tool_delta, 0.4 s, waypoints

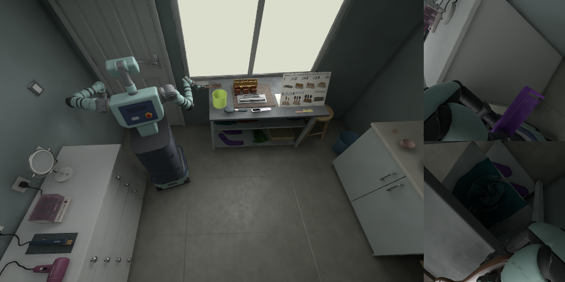R -112 1175 1472, 100 -3 6, 2 100 9, 4, tips 12 29 105, 18 45 106, 4 47 105. L -1018 1171 1219, 22 97 13, 11 -15 98, 0, tips 13 -31 104, 18 -41 105, 3 -42 105. Base. Camera 1996, -3 82 57, 100 4 0

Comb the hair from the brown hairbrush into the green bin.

R509484500499499559496t507530486i498479490m500492496 L500500500t502487495i500505498m500504498 B500500500
